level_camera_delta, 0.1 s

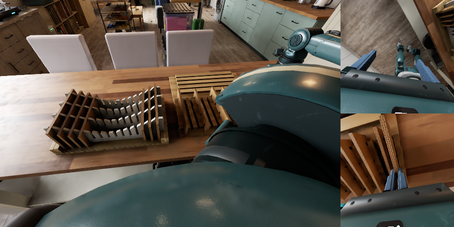R 412 368 442, 0 100 0, 99 0 11, 7. L -377 171 -50, 0 100 0, 70 0 72, 110. Base. Head -46 49. Camera 466, 0 75 66, 100 0 0

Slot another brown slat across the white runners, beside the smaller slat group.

R488465498500500500493 L500500500 B500500500
